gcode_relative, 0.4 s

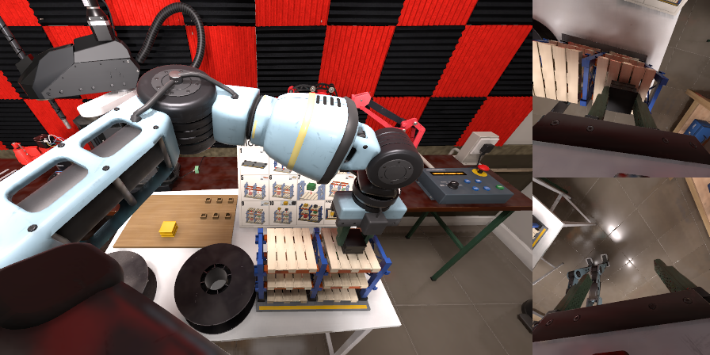R 338 -409 313, 0 -1 -100, 0 -100 1, 110. L 490 -7 213, 0 0 -100, 46 -89 0, 39. Base. Head 27 40. Camera 177 38 600, 68 35 -64, 45 -89 0

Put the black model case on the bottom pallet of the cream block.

T2 G91 G1 X0.2 Y0.2 Z-5.5 A0.3 B0.1 C0.4 S51.7
